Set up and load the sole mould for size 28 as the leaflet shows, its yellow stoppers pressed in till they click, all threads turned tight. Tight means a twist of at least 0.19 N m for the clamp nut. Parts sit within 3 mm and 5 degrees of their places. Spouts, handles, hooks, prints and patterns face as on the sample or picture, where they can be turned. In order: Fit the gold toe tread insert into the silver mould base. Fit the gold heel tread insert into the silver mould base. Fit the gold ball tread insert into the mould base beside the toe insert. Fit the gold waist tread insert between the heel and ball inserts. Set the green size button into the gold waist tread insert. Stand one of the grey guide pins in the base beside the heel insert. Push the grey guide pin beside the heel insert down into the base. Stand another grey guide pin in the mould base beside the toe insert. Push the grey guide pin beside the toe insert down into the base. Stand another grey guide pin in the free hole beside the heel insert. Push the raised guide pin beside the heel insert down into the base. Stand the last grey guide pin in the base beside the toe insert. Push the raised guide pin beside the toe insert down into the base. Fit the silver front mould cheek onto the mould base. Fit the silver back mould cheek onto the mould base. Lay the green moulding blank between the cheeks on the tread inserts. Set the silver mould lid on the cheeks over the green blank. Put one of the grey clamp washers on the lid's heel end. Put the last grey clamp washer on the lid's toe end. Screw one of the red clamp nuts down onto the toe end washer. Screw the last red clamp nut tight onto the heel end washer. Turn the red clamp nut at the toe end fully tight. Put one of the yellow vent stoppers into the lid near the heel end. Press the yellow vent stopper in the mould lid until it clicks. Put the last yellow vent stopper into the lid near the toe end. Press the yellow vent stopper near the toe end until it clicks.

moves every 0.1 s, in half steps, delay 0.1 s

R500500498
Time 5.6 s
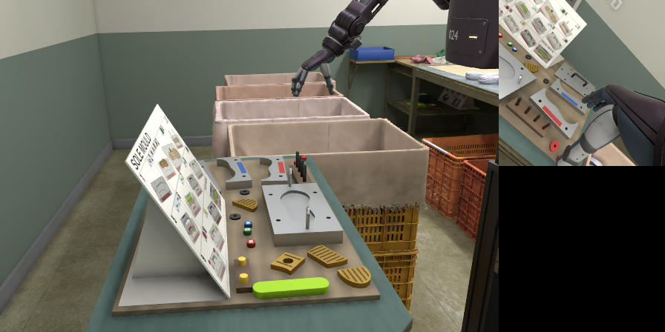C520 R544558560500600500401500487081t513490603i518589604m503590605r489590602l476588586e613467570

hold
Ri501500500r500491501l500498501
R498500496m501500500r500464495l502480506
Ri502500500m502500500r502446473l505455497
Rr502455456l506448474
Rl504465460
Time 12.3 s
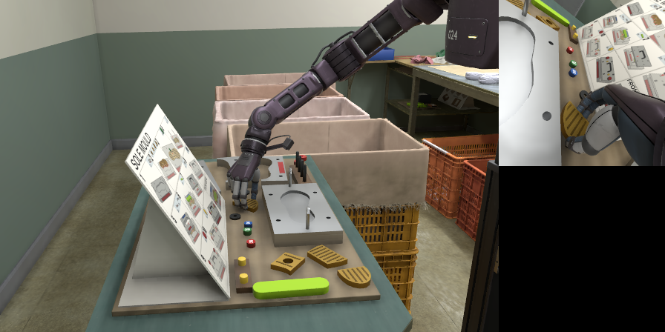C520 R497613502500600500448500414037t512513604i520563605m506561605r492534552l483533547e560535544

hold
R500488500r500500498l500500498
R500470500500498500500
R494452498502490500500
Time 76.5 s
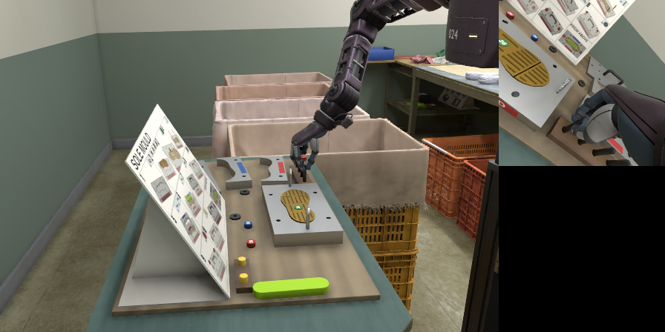C520 R535600529500600500400500494002t512531604i520546606m505546605r492534554l482533549e582507570

Rr500500498l500500498
Ri499495498r500500498
R500498498r500500498l500500498
R500488498t501507498r500500498l500501498
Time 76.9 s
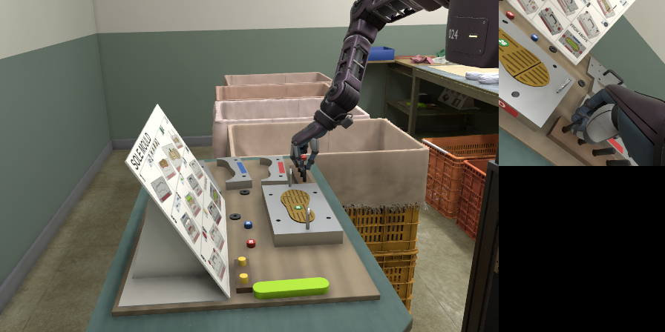C520 R535600529500600500400500494002t512531604i520545606m505545605r492533551l482533546e582507570

R500472498
R500448494r499501499
R501432488
R501420468
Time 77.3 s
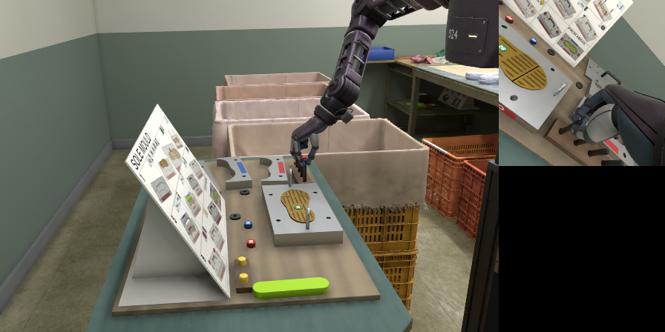C520 R535594529500600500400500494002t512531604i520545606m505545605r492534550l482534545e584502572

R499420444r500501499l500501499
R489442419500500502500
R476470404500498502500
R464496397500498502500
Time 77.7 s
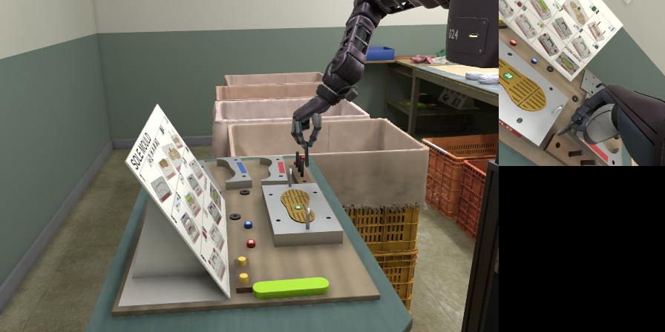C520 R534581517499600500400499494002t512531604i520545606m505545605r492535549l482535544e581504570

R456506398
R454510398500500502500e424572444
R452508400
R454506398500498502500
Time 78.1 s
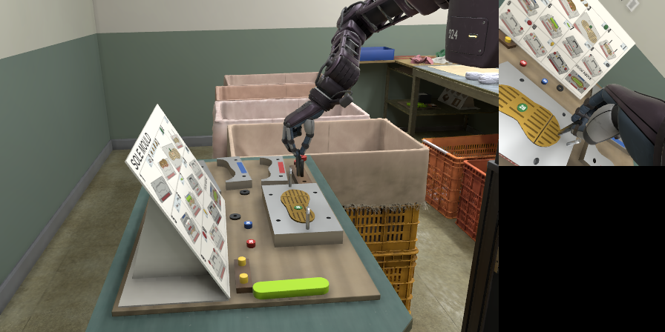C520 R525582498498600500400498494002t512531604i520545606m505545605r492535549l482535544e567518560

R456506398498498502500
R464510397
R470514399e447548415
R479524412500500502500e458540422
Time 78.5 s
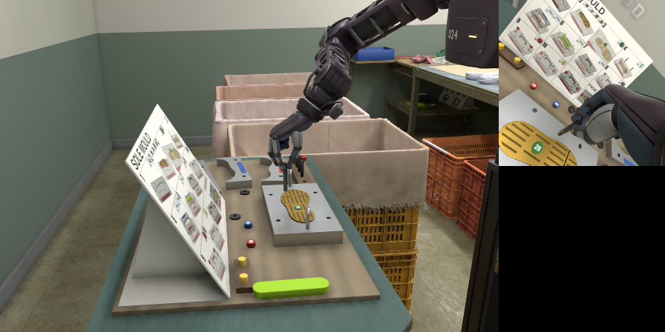C520 R517584479498600499400498493002t512531604i520545606m505545605r492535549l482535544e555529545

R486534431
R491534459
R499530482
R502518496
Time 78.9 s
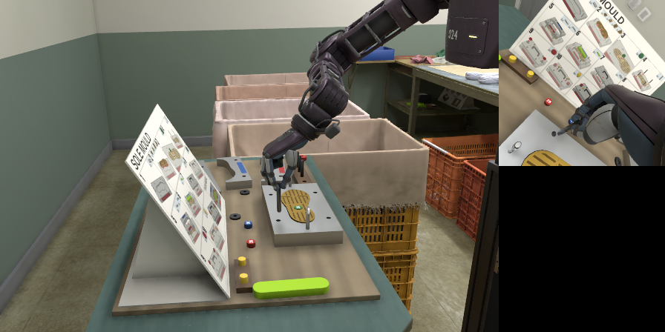C520 R514590467497600499400497493002t512531604i520545606m505545605r492535549l482535544e551534535

hold
hold
hold
R500502500500500504500t502508498r500501499
R500504500502500506500
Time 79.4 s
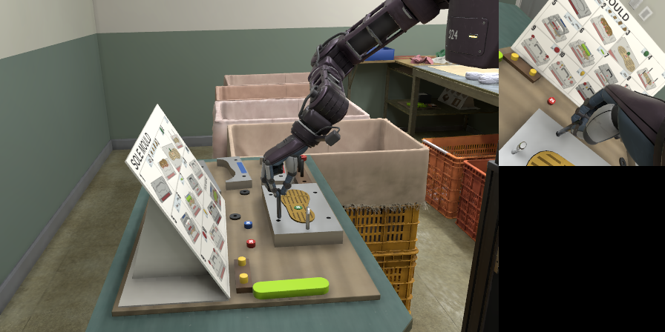C520 R514592467497600499400497493002t512531604i520545606m505545605r492535549l482535544e552535535

hold
R502502498
hold
hold
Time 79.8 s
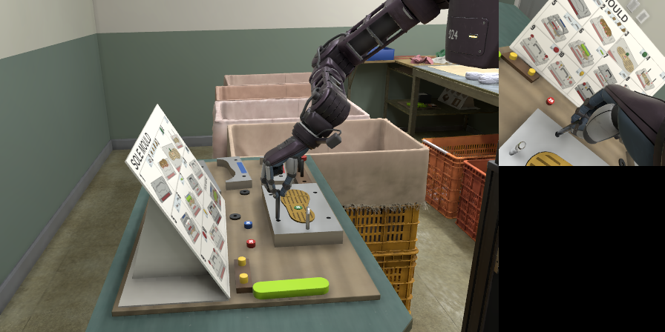C520 R514592468495600500400495493001t513531604i520545606m505545605r492536548l482535544e552535535

hold
R502500498500502500500
hold
hold
hold
